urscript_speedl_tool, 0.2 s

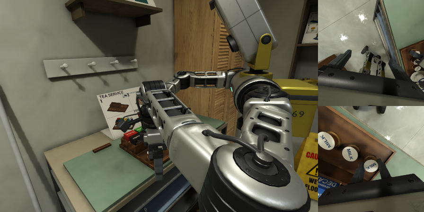R -54 447 652, 0 100 0, 0 0 -100, 37. L -19 304 400, 0 100 0, -12 0 99, 110. Base. Camera 501, -1 31 95, 100 4 0

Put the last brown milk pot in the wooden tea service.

speedl(in_tool([0.000, 0.001, 0.019, 0.00, 0.00, 0.02]), a=5) # right
rq_move(172) # right
speedl(in_tool([0.000, 0.000, 0.000, 0.00, 0.00, 0.00]), a=5) # left
rq_move(0) # left
set_base([0.000, 0.000, 0.00])
